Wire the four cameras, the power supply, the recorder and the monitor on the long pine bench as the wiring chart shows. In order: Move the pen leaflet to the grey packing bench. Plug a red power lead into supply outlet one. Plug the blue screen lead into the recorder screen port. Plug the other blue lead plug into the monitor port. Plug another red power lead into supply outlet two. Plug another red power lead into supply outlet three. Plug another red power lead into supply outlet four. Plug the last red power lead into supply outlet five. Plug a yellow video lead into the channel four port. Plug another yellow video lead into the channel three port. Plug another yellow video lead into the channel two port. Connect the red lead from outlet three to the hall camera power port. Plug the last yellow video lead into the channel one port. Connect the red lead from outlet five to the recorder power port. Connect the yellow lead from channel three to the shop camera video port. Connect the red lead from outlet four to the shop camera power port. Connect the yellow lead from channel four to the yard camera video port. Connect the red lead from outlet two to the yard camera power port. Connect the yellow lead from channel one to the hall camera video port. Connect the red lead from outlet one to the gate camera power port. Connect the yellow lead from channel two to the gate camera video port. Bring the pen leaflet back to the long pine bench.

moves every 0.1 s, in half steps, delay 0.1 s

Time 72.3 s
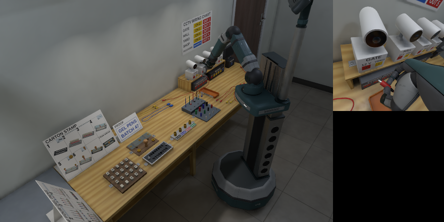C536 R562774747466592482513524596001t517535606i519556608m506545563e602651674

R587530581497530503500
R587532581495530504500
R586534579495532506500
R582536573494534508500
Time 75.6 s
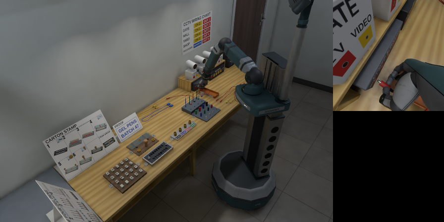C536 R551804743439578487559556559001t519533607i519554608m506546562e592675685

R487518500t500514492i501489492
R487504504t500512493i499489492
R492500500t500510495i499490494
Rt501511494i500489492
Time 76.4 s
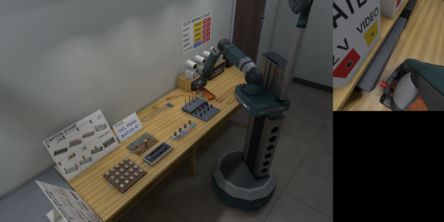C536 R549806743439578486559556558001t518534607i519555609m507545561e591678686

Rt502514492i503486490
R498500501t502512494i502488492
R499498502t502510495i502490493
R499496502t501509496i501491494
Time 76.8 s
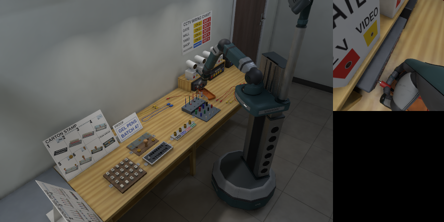C536 R550806743439578486559556558001t518534607i520555609m507545562e591678686

R499494504t501508496
Rt501507497i500492495
Rt502506497i502493495
hold
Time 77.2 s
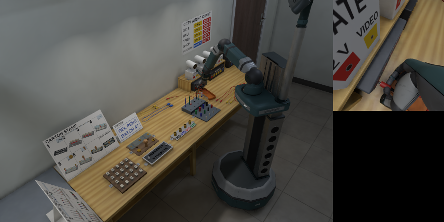C536 R550805744439578486559556558001t517534607i519555609m507545562e591677686

hold
R497498503t501508496i501491494m500500501
R493500506t502513493i502486490m500500502
R492500507t503517491i504483488m500500501
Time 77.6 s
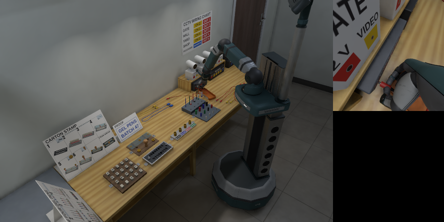C536 R550805744439578486559556558001t517534607i518555608m507545563e591677686

R490500507
R488500510
R488500510
hold
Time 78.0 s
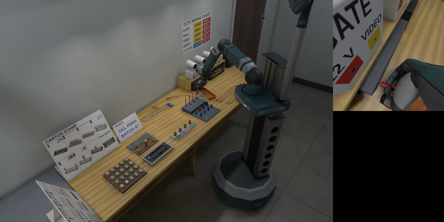C536 R549805745439578486559556558001t517534606i519555608m507545563e591678686

R490498507
R490498509
R488496510
hold
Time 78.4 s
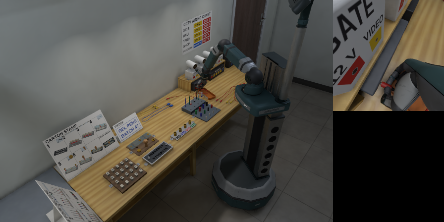C536 R548805745439578486559556558000t516535606i519556609m507545563e590678686

R488496510
Rt504517490i504483488m500500499
hold
hold
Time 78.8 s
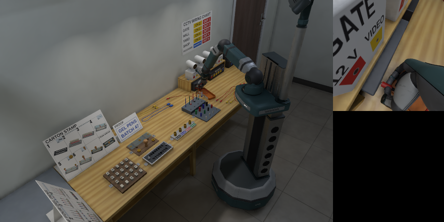C536 R548805745439578486559556558000t516535606i518556609m507545563e590678686

R488496510
R484494511
R484496511502498499500
hold
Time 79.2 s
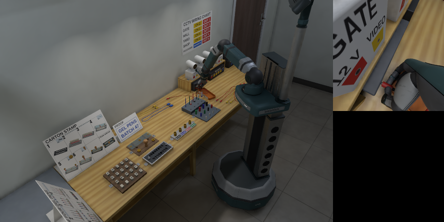C536 R548805745439578486559556558000t515536606i518556609m507545562e590678686

R488498510
hold
R490498507
R488496508
hold
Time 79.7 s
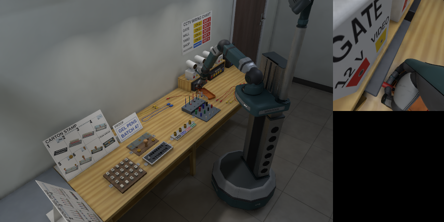C536 R547805746439578486559556558000t515536606i518556609m507545562e590679686

hold
R493498504
R496500501
R498500499
R499500498500500500500
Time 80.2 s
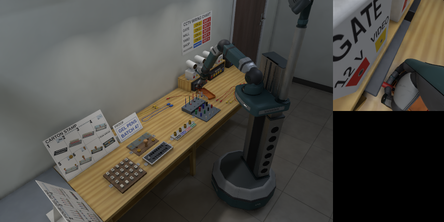C536 R547805746439578486559556559000t516536606i518556609m507545562e590679686

hold
hold
Rt501509496i502490495
Rt499500500i500499500
Rt500498500i500502500
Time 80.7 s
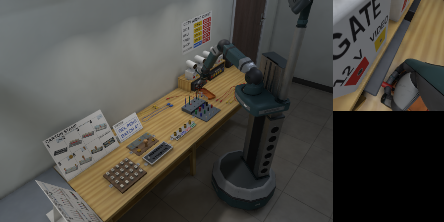C536 R547805746439578486559556559000t516536606i518556609m507545562e590679686

Rt500495501i499504499
R498500499t500491501i499510499m500500502
R499500498t501492501i499510499m500499508
Rt501498499i499506499
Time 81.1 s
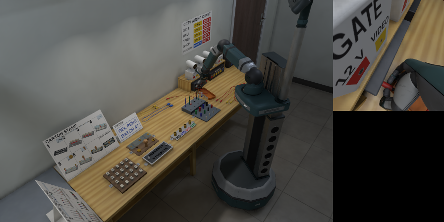C536 R547805745439578486559556559010t516529607i518563608m507545563e590679686

Rt501501499i500501499m499500512
Rm499501510
Ri500499500m499502509
R505500494i500499500m500503507
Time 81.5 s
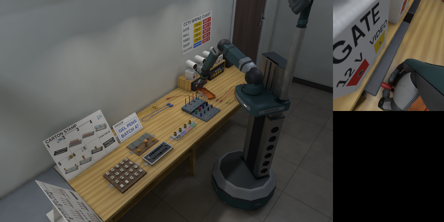C536 R548804746439578486559556559011t517528606i517567607m506542573e590678686

R518488490500504500500m500504506
R539468476500506500500m500503505
R562442456500508500500m500501501
R570428448500508500500m500498497
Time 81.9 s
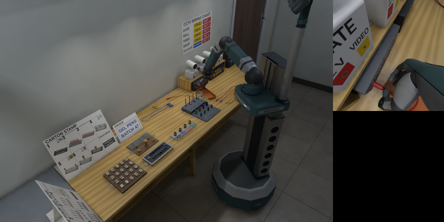C536 R554799743439578488560556557012t517528606i517566608m506545580e593673685

R562424448500508500500m500498496
R544436460
R526456475498502499500m500500498
R513476488498502499500m500500498
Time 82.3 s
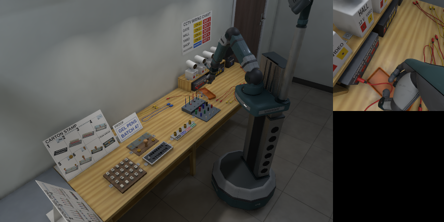C536 R566784733438578492563556554011t517528606i517566608m506543576e601655677

R503490495
R499498498m500500499
hold
hold
Rt501499502i500501503
